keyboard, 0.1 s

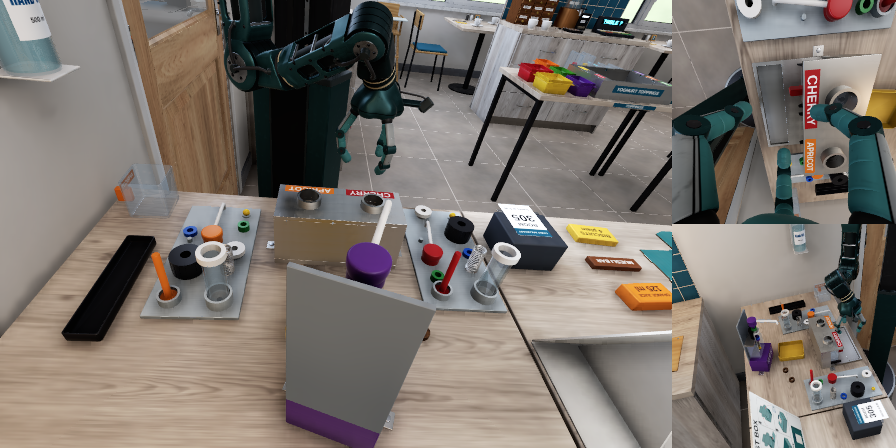R 98 328 635, -1 100 -5, -56 -4 -83, 75, tips 0 -51 152, 38 22 153, -37 21 153. Base. Camera 505, 6 62 78, 100 -10 0

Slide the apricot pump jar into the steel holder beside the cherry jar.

> a14 r8 s17 e8 x22 thumb 0 4 0 index -4 -2 0 middle 3 -2 0
